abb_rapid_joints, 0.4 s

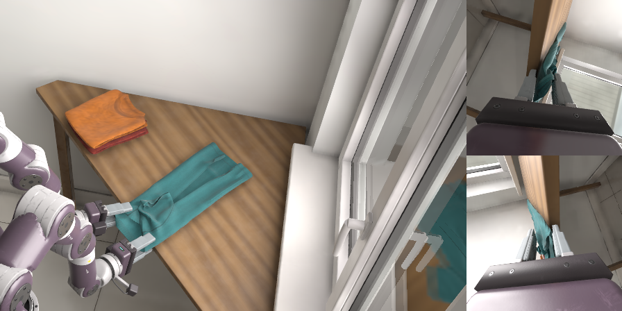R joints -24 76 71 32 17 -74 -90, 507 -62 16, 96 11 -25, -25 -2 -97, 34. L joints -20 79 60 42 9 -78 -85, 517 58 19, 95 -19 -23, 24 3 97, 34. Torso joints 754. Base. Camera -101 -847 1604, 49 43 -76, 75 -64 12
T_ROB_R: MoveAbsJ [-23.8,76.0,70.7,32.1,17.3,-74.2,-90.1], vmax, fine, tool0;
T_ROB_R: g_MoveTo 34.1;
T_ROB_L: MoveAbsJ [-20.0,79.1,60.5,42.3,8.6,-78.3,-85.3], vmax, fine, tool0;
T_ROB_L: g_MoveTo 33.8;
Set_torso [753.6];
Set_base [0.0,0.0,0.0];

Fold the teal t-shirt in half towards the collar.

T_ROB_R: MoveAbsJ [-23.6,76.7,70.2,31.7,17.1,-74.0,-90.2], vmax, fine, tool0;
T_ROB_R: g_MoveTo 17.6;
T_ROB_L: MoveAbsJ [-20.0,80.4,60.0,41.4,8.6,-78.8,-85.8], vmax, fine, tool0;
T_ROB_L: g_MoveTo 17.6;
Set_base [0.1,0.0,0.0];
